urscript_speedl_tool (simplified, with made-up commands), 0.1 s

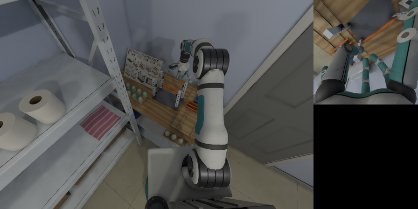R 185 662 720, -3 100 -2, 55 3 84, 24, tips 0 -20 146, 112 -37 130, 11 16 147, -12 16 147, -112 -36 129. Base. Camera 952, 0 82 57, 100 0 0

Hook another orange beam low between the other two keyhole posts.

speedl(in_tool([-0.261, 0.038, 0.008, -0.17, 0.01, 0.08]), a=5)
rq_move(217)
set_thumb([0.000, 0.000, 0.000])
set_index([0.000, 0.000, 0.000])
set_middle([0.000, 0.000, 0.000])
set_ring([0.000, 0.000, 0.000])
set_little([0.000, 0.000, 0.000])
set_base([0.000, 0.000, 0.00])
